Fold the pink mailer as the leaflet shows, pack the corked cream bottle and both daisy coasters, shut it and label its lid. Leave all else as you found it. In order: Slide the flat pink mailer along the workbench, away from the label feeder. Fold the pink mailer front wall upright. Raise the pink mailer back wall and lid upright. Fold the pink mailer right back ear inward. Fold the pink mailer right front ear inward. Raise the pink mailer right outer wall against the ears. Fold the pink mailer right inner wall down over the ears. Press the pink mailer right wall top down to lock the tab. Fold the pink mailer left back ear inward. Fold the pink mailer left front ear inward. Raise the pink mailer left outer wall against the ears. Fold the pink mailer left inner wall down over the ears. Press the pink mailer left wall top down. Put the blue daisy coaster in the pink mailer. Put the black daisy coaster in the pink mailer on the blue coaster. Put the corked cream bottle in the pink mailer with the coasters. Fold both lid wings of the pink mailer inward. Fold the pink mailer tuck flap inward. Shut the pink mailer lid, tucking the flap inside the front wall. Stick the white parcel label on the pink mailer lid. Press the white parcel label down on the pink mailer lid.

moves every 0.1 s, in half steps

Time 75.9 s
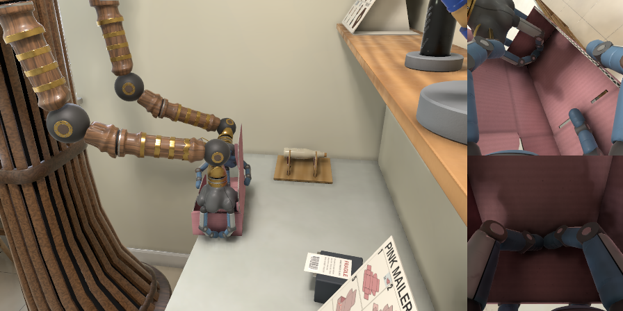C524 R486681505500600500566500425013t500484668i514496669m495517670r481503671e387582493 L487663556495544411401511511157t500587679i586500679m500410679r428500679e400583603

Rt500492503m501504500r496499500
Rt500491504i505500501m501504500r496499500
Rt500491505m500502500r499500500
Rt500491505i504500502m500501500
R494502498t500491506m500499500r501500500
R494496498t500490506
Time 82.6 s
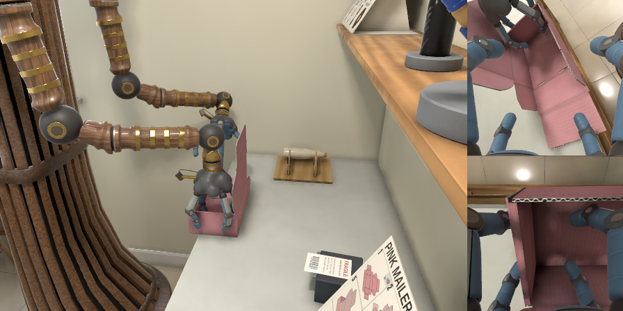C524 R482673512499600499582501557100t500440679i560500678m500560679r440500678e381583493 L484648590497552414400495501158t500592679i585500679m500415679r415500679e392584614

R496542498 L490498502509482512500t500492500i487500500m500512500r512500500
R498528498 L490498500509482512500t500491500i488500500m500512500r512500500
R498518498 L492498500508480510500t500491500i488500500m500512500r512500500
Ri500501501 L494498500508480510500t500490500i488500500m500512500r512500500
Ri500502502 L494498500508482510500t500490500i488500500m500512500r512500500
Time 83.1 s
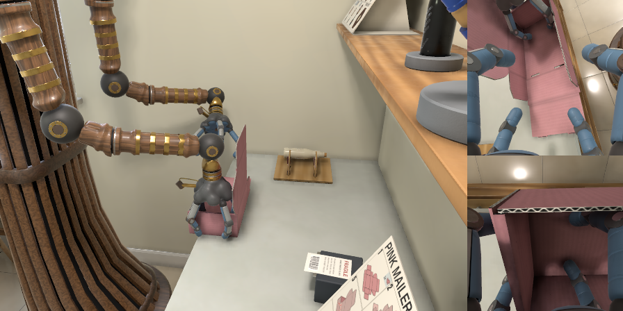C524 R482679512501600501583499556099t500440679i560498677m500558678r440500678e383582493 L482648591506559420403485482127t500579679i567500679m500432679r432500679e381583620

Rm500503502 L494496500508482510500t500490500i488500500m500512500r512500500
Ri500503502 L494496500510480510500t500489500i495500500m500505500r505500500
Ri500503502 L494496498510480510500t500488500i495500500m500505500r505500500
Ri500504502m500504502 L496496498508486506500t500488500i497500500m500504500r504500500
Lt500499500i498500500m500502500r502500500
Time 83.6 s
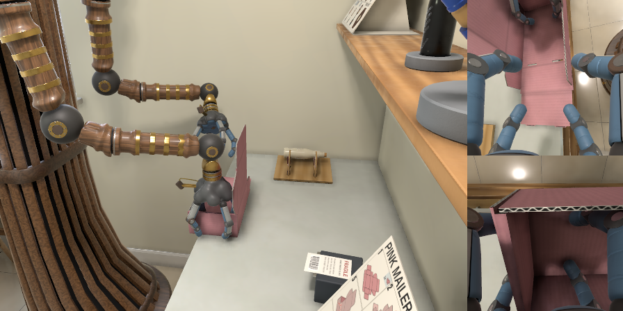C524 R482679512501600502582498557099t500440679i560498678m500558678r440500678e383582493 L482647591513568427409479464099t500561679i556500679m500443679r443500679e371582624

Ri500504502m501505502 L498498498500498500500t500494499i488500498m500513498r513500498
Ri500505502 Lt500497500i499500500m500501500r501500500
R494516498494500500500t500501500m501506502 Lt500495500
Rt500501500i500505502 Lt500497500
Ri500505502 Lt500498500
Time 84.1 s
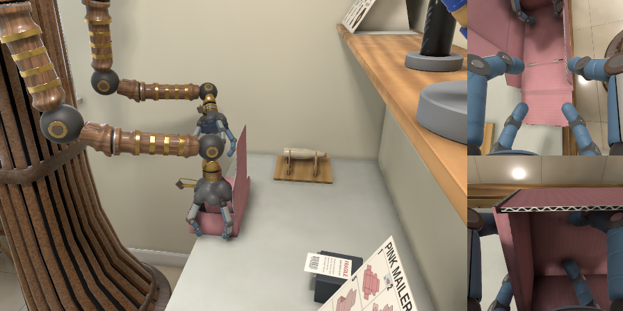C524 R482679512500600502582498557099t500440679i560499679m500558678r440500678e383582493 L481647591514568428409479463090t500556679i553500679m500447679r447500679e371582624

Rm501507502 L498498498504496500500
R496516498 L498498496508488504500
Ri501506502 L496496494512482503500e467492520
L496496494514482501500
Rm501508502 L496494490516482497500
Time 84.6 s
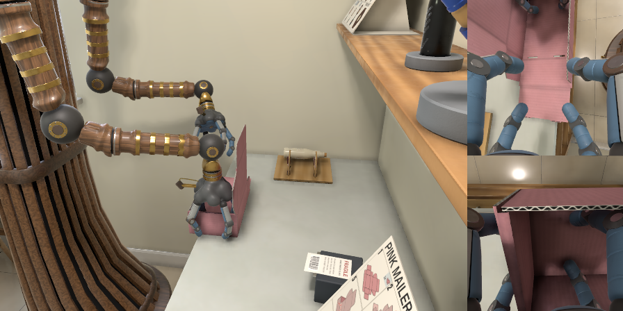C524 R482679512500600502582499557099t500440679i560499679m500558679r440500678e383582493 L481647591520574436415481452090t500555679i554500679m500445679r446500679e364581627

L497494488516484493500
L499494484516486491500
Rm501508502 L501494482515488487500
L503494482515492483500
Rm501509502 L503494482515496481500
